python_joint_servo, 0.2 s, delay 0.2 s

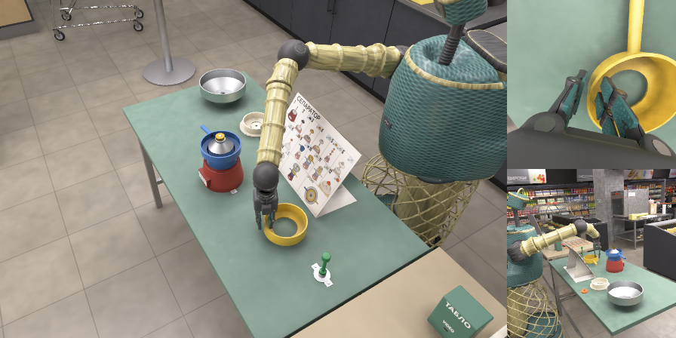R joints 107 -6 61 75 -63 -67 -14, 745 275 55, -1 1 -100, -100 10 1, 26. Torso joints 542. Base. Camera 939 1122 1192, -12 -69 -71, -98 17 0
arm.servo_j([1.865, -0.099, 1.068, 1.308, -1.108, -1.162, -0.239])
arm.gripper.move(0.026)
torso.move(0.542)
base.move(0.000, 0.000, 0.000)

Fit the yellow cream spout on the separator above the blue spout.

arm.servo_j([1.858, -0.100, 1.064, 1.308, -1.115, -1.153, -0.236])
